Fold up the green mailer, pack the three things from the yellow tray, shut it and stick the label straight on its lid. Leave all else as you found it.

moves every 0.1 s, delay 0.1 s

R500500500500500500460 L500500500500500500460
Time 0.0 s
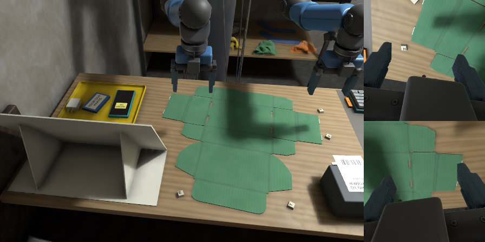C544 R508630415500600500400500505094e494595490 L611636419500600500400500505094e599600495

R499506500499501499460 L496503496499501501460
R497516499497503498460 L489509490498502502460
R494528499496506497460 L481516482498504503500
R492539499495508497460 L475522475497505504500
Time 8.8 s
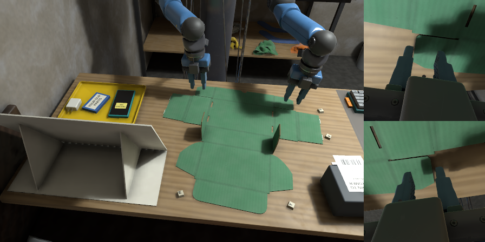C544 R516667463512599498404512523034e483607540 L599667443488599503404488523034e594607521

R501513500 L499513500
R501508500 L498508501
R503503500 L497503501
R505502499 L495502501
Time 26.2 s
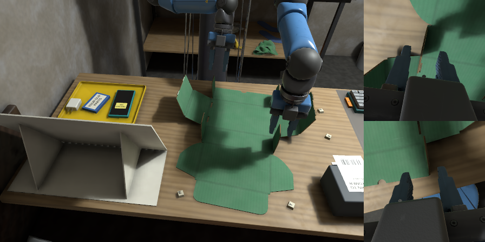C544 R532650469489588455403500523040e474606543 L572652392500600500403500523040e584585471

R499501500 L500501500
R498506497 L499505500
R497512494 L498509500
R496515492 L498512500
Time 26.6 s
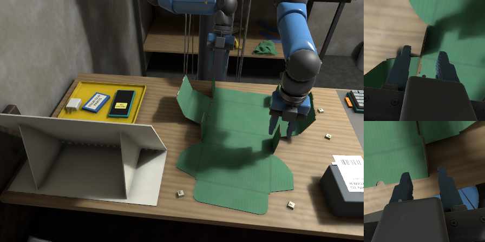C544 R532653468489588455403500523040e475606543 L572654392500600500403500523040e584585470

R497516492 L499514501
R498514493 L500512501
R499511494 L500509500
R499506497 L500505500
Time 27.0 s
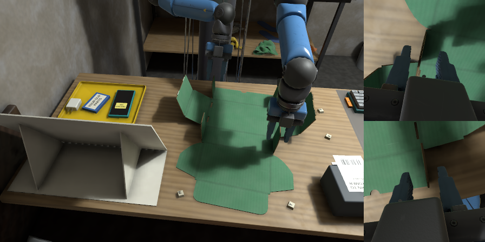C544 R531659465489588455403500523040e476606543 L571659392500600500403500523040e583584469

hold
hold
hold
R500499500500499500460 L500500500500500500460
hold
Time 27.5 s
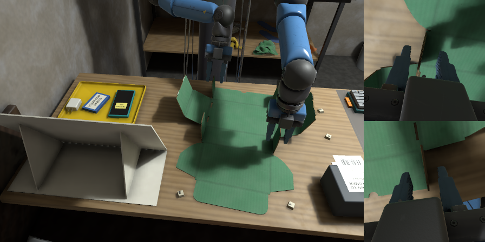C544 R530659464489588455403500522040e476606543 L571660392500600500403500523040e583584469

hold
hold
hold
hold
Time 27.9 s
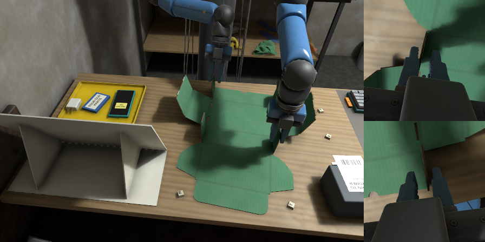C544 R530659464490588455402500522010e476606543 L571660392500600500403500523005e583583469

hold
hold
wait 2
R500499499502500500504 L501498501497500500504
R500497498506500499500 L501497502494500501500
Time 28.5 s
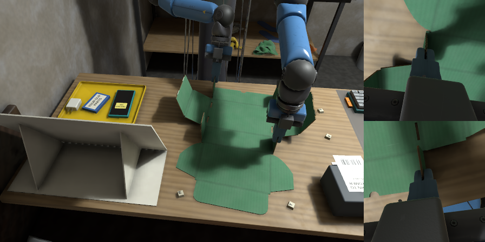C544 R530659464490589455403500522002e476606543 L571660392500600499403500523002e584585471

R499496496510500498500 L501496504491500502500
R498495495512500497500 L502495505488500503500
R498495494514501497500 L502495507486500504500
R498495493515501497500 L502494508485501504500
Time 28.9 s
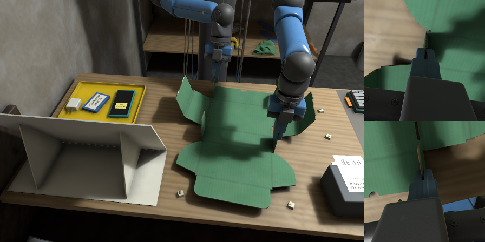C544 R530658462493595469402500522002e482607539 L572658394497599484402500522002e586595484

R498495492516500496500 L502495508485501504500
R498496491517500496500 L502495509487500503500
R498496490518501496500 L502496511492500502500
R498497489517501496500 L502497512
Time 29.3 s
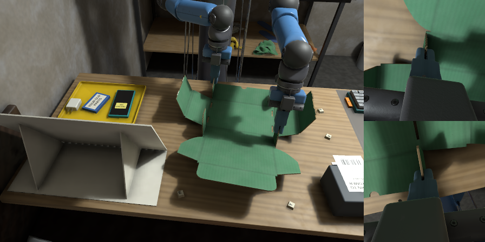C544 R529656459498600495402499521002e489607528 L573655398492593464402501522002e589602499

R498497487513501496500 L502499513
R498498485508502497500 L501500515
R498499482 L501502519503503500504
R497501481498502500504 L501503522504503500504
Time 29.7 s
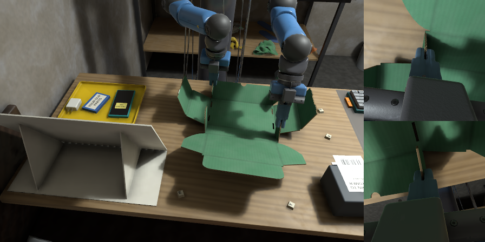C544 R528655456502599515402499520003e493606519 L575654401493591460402501520003e589603503

R497503480 L501505522
R498504480 L501507521
R498506480 L501509520
R498507481 L501512520504503500504
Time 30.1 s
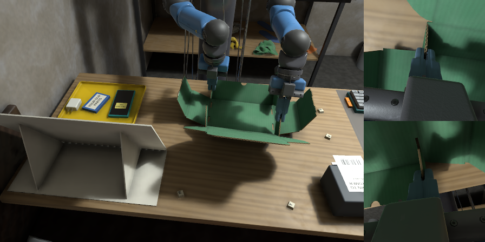C544 R526656448503599516402500520003e494604512 L576654408492591460402501521004e591605512

R498509483 L501514518
R498510484 L501516517
R498510486 L501518515
R499509488 L501520514
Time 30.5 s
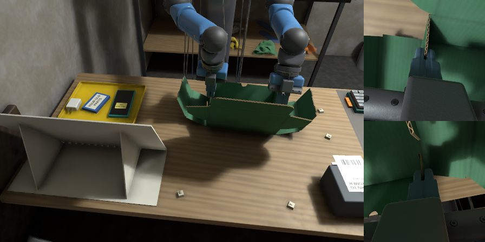C544 R525659443504599516402500521003e495603508 L577657414492591460402501521004e591606517

R499508490 L500520512
R500508491 L500519509
R500508492 L499515506
R500507493 L498513504
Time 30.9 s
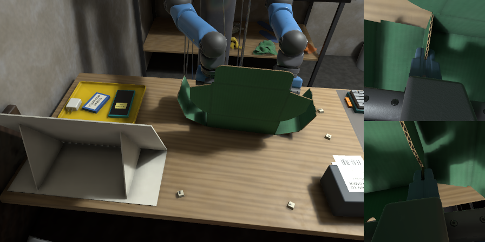C544 R524661440504599515402500521003e496602506 L578661418491591460402500521003e592607521

L498512502
hold
hold
R501504497499501501540 L498511501503501499500
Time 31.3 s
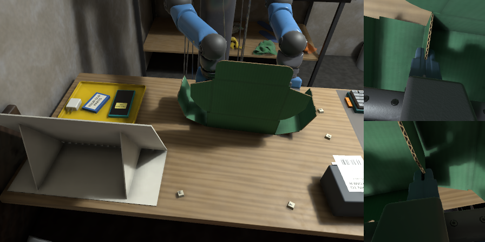C544 R524661439503599515402500521003e496602505 L578661419491591460402500522003e592607521

R501502497498501501540 L498512501501501500500
R501494498496500501540 L498512501500502500500
R500483499493498502540 L499511501501502500500
R500471502490494503535 L499509501500501500500
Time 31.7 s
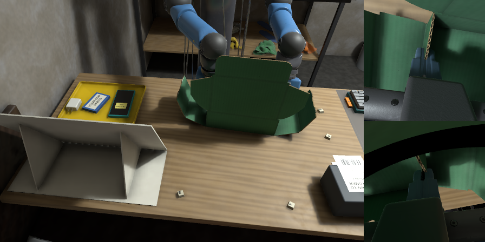C544 R524659439502599511402500521018e495603508 L578662419490590458403500522003e592607523

R501465504488489504500 L500509502500500500500
R501473505489479505500 L500509502499500500500
R501484506492469508500 L500509502499500500500
R501491507493463510500
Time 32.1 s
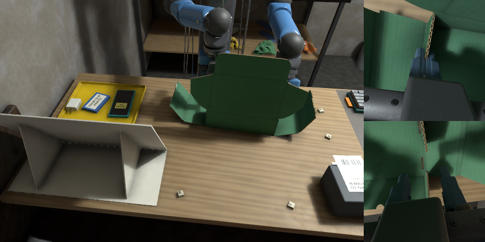C544 R524647441496600495400496497045e494605516 L578663419490588454403500522003e592607525

R501494506494460510500
R500495507494459510500
R500495507494459510500
R501495507494459510500
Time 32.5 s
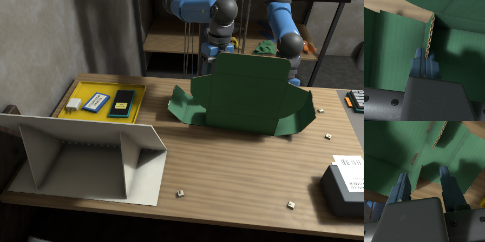C544 R525644445488597479421478442045e492606524 L578663419490588454402501522003e592607525

R501496506494460510500
R500498505495463509500
R500501504495468508500
R500507501497478505500
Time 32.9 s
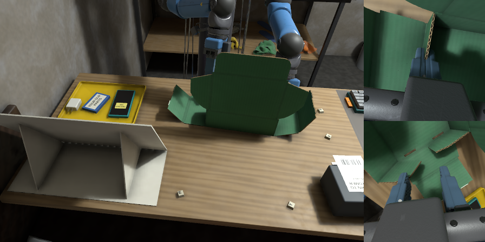C544 R525642447491593465469464412045e486607533 L578663419490588454402501522003e592607525

R500512498499490502500
R499513497499497501500
R499511496500499500500
R499507492503500499500
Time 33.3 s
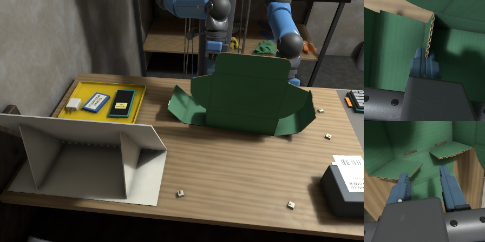C544 R524647447493592461485461409045e485607535 L578663419490588454402501522003e592607525

R499506489506501499500
R498507487507500499500
R497508485507500499500
R497509485508501499500
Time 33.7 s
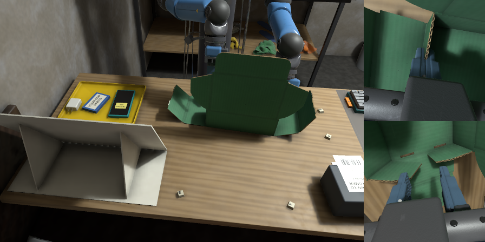C544 R524648442495595469484468406045e489607528 L578663419490588454402501522003e592607525

R497511486509501499500
R497512486509500498500
R497513487509500498500
R498512489508500499500
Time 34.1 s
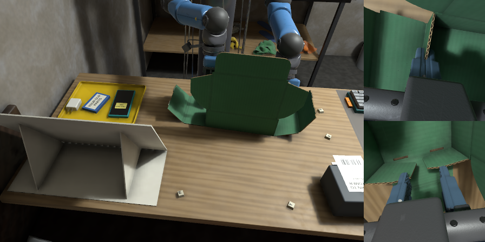C544 R523651436497598481483481403045e493605518 L578663419490588454402501522003e592607525

R498511492506500499500
R499509495504501500500
R499508496502501500500
hold
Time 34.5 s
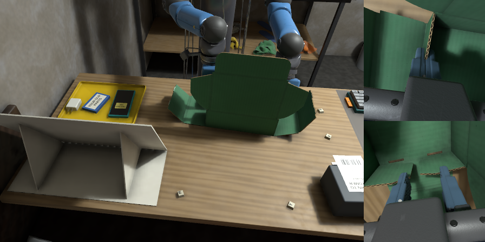C544 R522653433498599489483489402045e494604513 L578663419490588454403501522003e592607525

hold
hold
L500501499500500500500
hold
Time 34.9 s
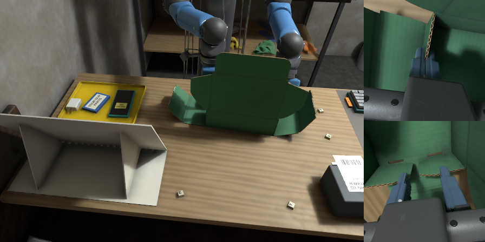C544 R522654433499599490483490402046e494604512 L578663419490588454403501522003e592607525

hold
hold
hold
L500500500
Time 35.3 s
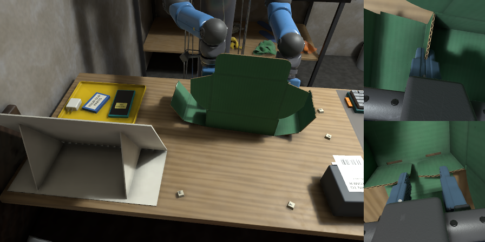C544 R522654432499599489483489402045e494604512 L578663419490588454403501522003e592607525

hold
hold
hold
L500500499500500500537
hold
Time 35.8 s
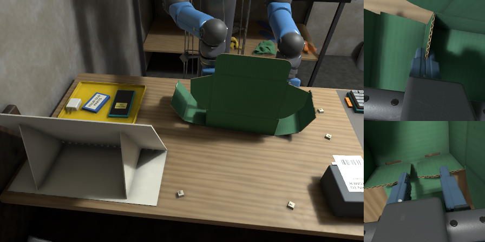C544 R522654432499599489483489402045e494604513 L578662419490588454403500522003e592607525

hold
hold
hold
hold
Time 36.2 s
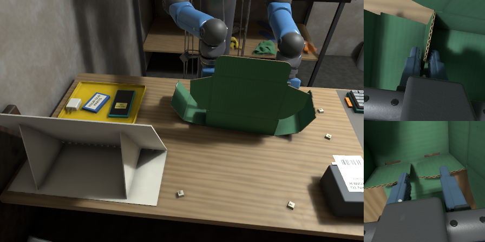C544 R522654432499599489483489402045e494604513 L578662419490588454403500523031e592607525

hold
R500503502501500500500
hold
L500496503501500500500
L501489505
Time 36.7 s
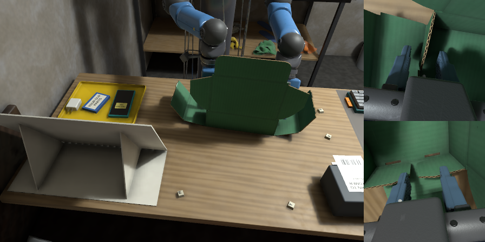C544 R522654432499599489483489402045e494604513 L578662419490588454403500522040e592607525

L503476505501500500500
L507464504502500500500
L517461500508500500500
L529466495515499501500
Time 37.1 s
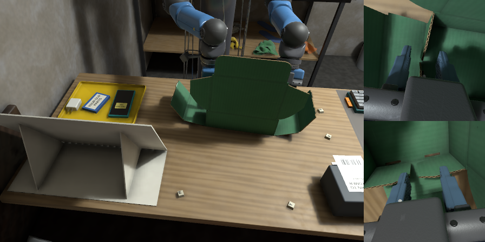C544 R522654432499599489483489402045e494604513 L580650421490590457403500522040e593607524

L540475490519499503500
L548486488520500505500
L551497488517501508500
L549507490515501512500
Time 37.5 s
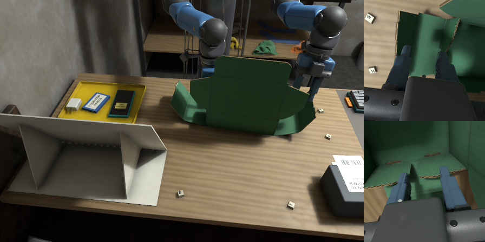C544 R522654432499599489483489402045e494604513 L598641417484597482403488521040e598603502

L536518493515502513500
L521528495515503513500
R499503501 L505533499511503511500
L492533502506501508500
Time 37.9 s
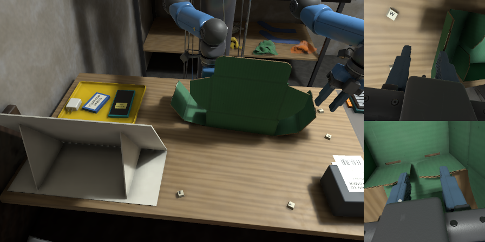C544 R522654432499599489483489402045e494604513 L612649415467594502408467519040e606597489

L487529503503500505500
L488521502501500503500
L487508503501500504500
L484496504501500505500
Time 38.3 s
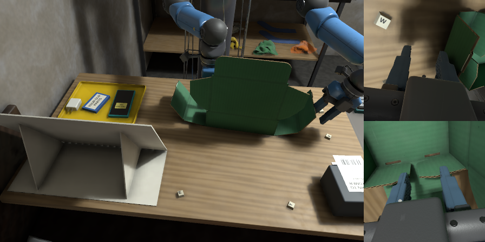C544 R522654432499599489483489402046e494604513 L607661416457590509412456518040e608594485

L483489503501500505500
L483487503501500504500
L482487504
L479487504500500502500
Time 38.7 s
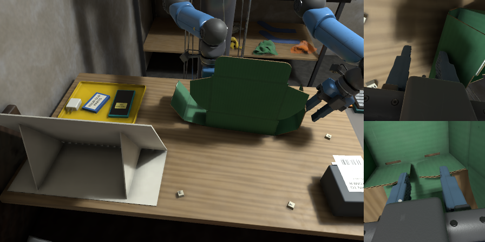C544 R522654432499599489483489402045e494604513 L600657417451587510415450517039e605596488

L475489505500500503500
L473491505501500503500
L472494506501500500500
L471498506499500497500
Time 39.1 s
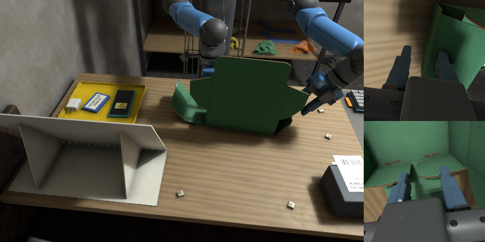C544 R522654432499599489483489402045e494604513 L589652419449585510417448517039e601598492

L471503506496499493500
L472507506493498489500
L479511504490497486500
L488515502486496485500
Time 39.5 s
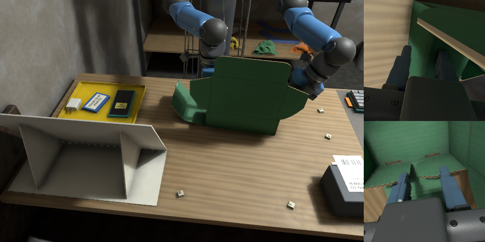C544 R522654432499599489483489402045e494604513 L577653422460592502410460518039e594603501

L495517501483496486500
L499518500482496487500
L501518500481497488500
L501517500481498490500
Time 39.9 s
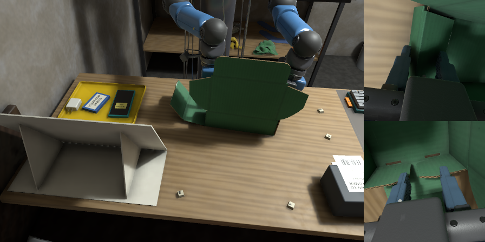C544 R522654432499599489483489402045e494604513 L575659422478596481404482519040e592606513

L501515499482499493500
L501513499483499495500
L501509499488499497500
L501504500495500499500
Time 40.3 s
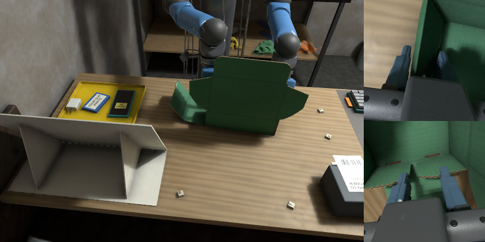C544 R522654432499599489483489402045e494604513 L575666422490588453402499519040e593607529

hold
hold
L505501499500500500460
L508500498
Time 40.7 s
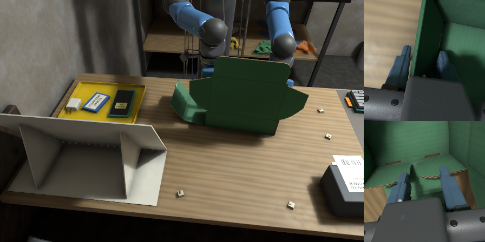C544 R522654432499599489483489402045e494604513 L575666422490587451402500520040e593607530

L508500498
L505500498
hold
L501501499
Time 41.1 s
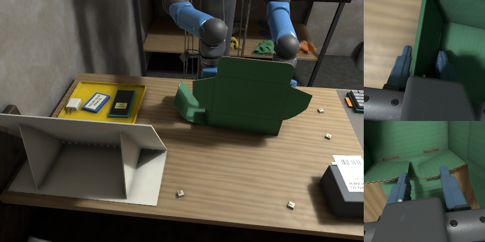C544 R522654432499599489483489402045e494604513 L578666422490587451402500520027e593607530

hold
hold
hold
hold
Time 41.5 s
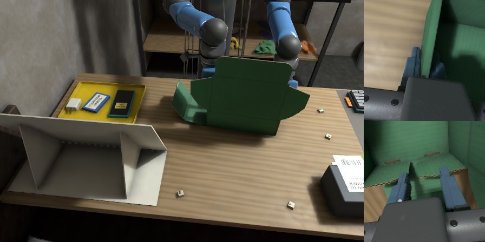C544 R522654432499599489483489402045e494604513 L578666422490587451402499520014e593607529

L501502499500500499507
L503504499
L503506499
L502508499
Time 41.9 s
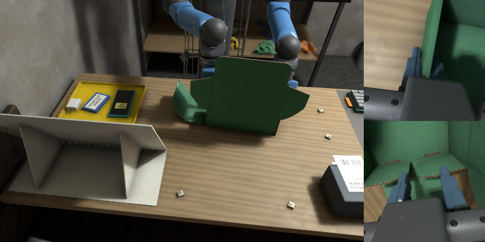C544 R522654432499599489483489402045e494604513 L578666422490586451402500520014e593607529

L502510499
L502512499500500500507
L501513499
L501515500
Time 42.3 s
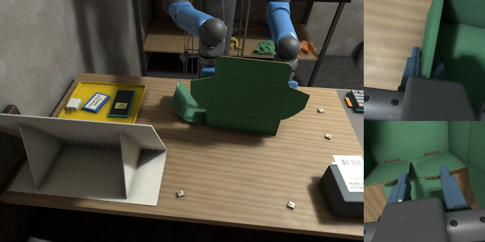C544 R522654432499599488483488402045e494604513 L578667422490586451402500520015e593607529

L502516500
L502517499
L501516499
hold
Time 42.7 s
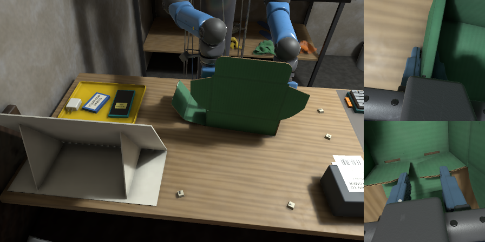C544 R522654433499599488483488402045e494604513 L579668422491587452402501519015e593607528

hold
R501496500501501500495 L501510500
R501487502501505500500 L500508501
R500478505499515499500 L500507501
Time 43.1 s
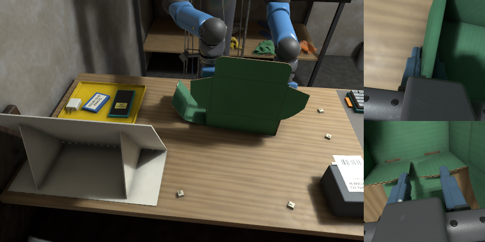C544 R522653433499599489482489402045e494604513 L579668422491587452402500519014e593607529

R498475511498526498500
R496478516497535496500
R494484518496542494500
R485492516497544493500 L501507501499501500500
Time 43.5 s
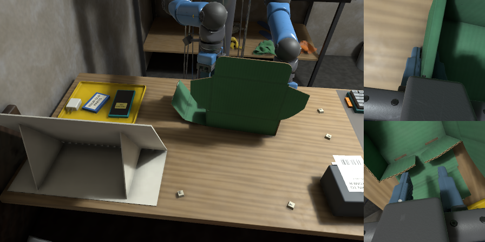C544 R520643439498599486442487420040e492606519 L579668422491587452402500519014e593607528

R474497511499544491500
R461504504501541487500
R451511499502538484500
R447514498503537484500
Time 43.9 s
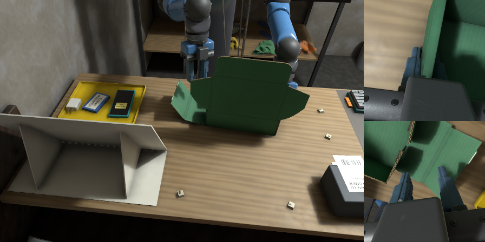C544 R507643442506599484404501471040e486607527 L579668422491587452402500520014e593607528

R449517498504534483500
R459525498506523478500
R472531499507512473500
R492533498505505476500
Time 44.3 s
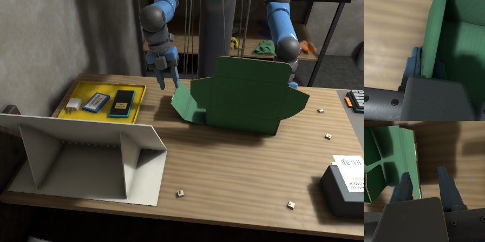C544 R488650442525596486404527512040e484607528 L579668422491587452402500520014e593607528

R509532496503501483500
R517525496501499490500
R517515496499499496500
R519505496500500502500
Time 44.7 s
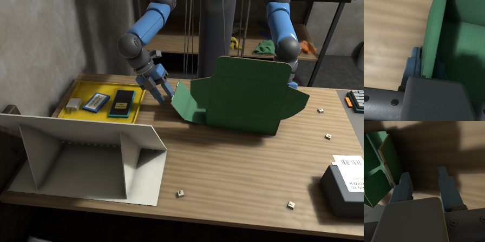C544 R490664441551585489417552517040e482606523 L579668422491588453402500520014e593607528

R520496495501500505500
R518488495
R514484496
R512486497
